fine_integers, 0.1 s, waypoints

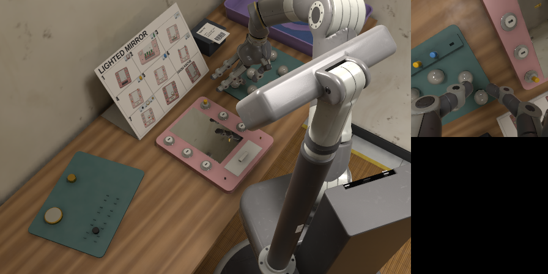R 615 -47 127, 0 7 -100, -1 100 7, 22, tips 0 -23 176, 30 124 157, 0 21 178, -30 125 157. Base. Camera -357 430 1270, 55 -18 -81, -31 -95 0
61491,-4737,12735,-163,31369,1106,2159,0,-2349,17560,3034,12436,15734,0,2140,17774,-3034,12460,15712,0,0,0

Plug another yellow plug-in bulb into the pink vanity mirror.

60627,-15538,12662,-2973,31347,915,2208,0,-2284,17511,3034,12374,15765,0,2122,17779,-3034,12523,15666,-19,-1,8
